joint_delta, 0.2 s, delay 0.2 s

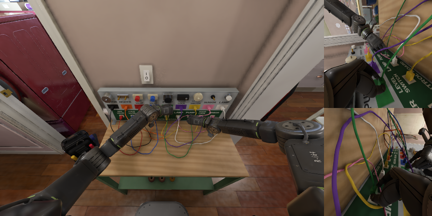R joints 74 45 -119 78 66 14 -50, 620 -202 862, 80 0 -60, 0 100 0, 7, tips 13 26 104, 13 51 105, 5 38 52, -8 36 47, -19 35 43. L joints 38 13 -47 87 35 -43 -63, 620 -36 958, 80 -2 -60, 2 100 -1, 6, tips 14 -27 104, 13 -52 105, 6 -38 52, -8 -36 47, -18 -35 43. Torso joints 790. Base. Head 0 45. Camera 136 -1 1463, 71 0 -71, 0 -100 0

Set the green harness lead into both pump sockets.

R510484481479490511528493t501513496i502488495m500500500r500500500l500500500 L509497499480515511490494t501488496i502512496m500500500r500501500l500500500 E501501
